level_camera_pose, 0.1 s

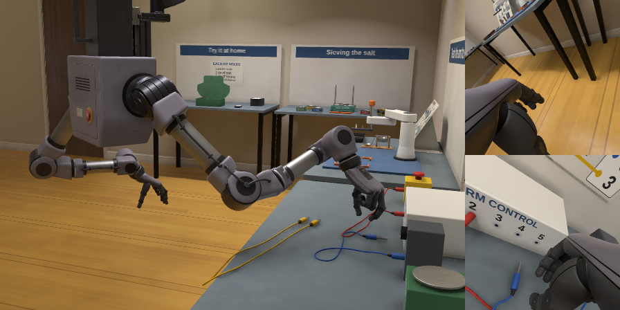R 388 439 1347, -5 100 6, 81 8 -58, 24, tips 15 27 124, 22 66 125, 5 66 125, -11 40 66, -27 38 59. L -320 613 1970, 0 100 0, -82 0 -57, 96, tips 15 12 123, 26 -105 124, 5 -106 125, -16 -106 122, -40 -102 103. Base. Camera 1301, 0 20 98, 100 -2 0
R597610587495600506581508442024t500500500i500500500m500500500r500500500l500500500 L420653742500600500418500443096t500500500i500500500m500500500r500500500l500500500 B500500500

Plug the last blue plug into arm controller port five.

R598610586498600506566506425024i500499500m500501499r500500499
